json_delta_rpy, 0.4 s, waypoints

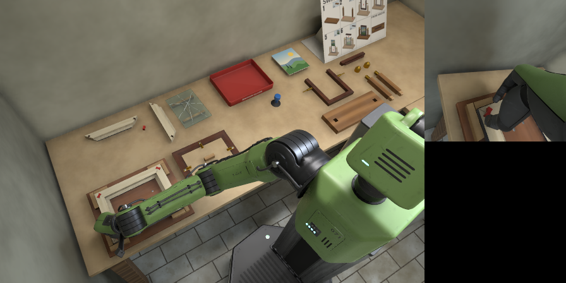R 526 -418 885, -1 0 -100, 56 -83 -1, 15, tips 15 26 125, 15 68 125, 6 43 72, -10 40 65. Base. Camera 457 17 1922, -33 -43 -84, -80 61 1

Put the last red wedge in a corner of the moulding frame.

{"arm": {"position": {"x": 0.1, "y": -0.2, "z": 14.0}, "rotation": {"roll": -0.4, "pitch": 0.1, "yaw": 0.1}, "thumb": {"thumb_x": -0.3, "thumb_y": -0.5, "thumb_z": 0.0}, "index": {"index_x": -0.3, "index_y": -0.1, "index_z": -0.1}, "middle": {"middle_x": 0.1, "middle_y": 0.4, "middle_z": 1.4}, "ring": {"ring_x": 0.0, "ring_y": 0.1, "ring_z": 0.4}}}
